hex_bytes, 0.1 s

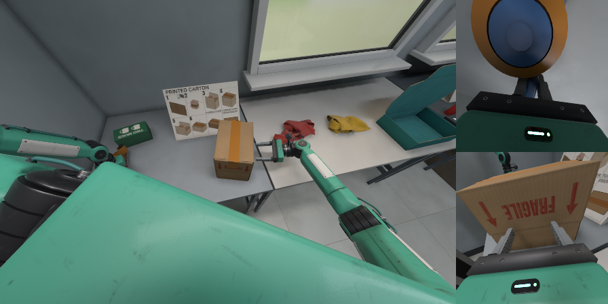R 157 656 438, -97 21 8, 8 0 100, 79. L -525 704 323, 1 100 -5, 85 2 52, 22. Base. Camera 1566, 0 83 55, 100 0 0

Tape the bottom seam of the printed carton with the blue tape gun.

80080080080080080047180A7CB85A7D782B874FEF800800800
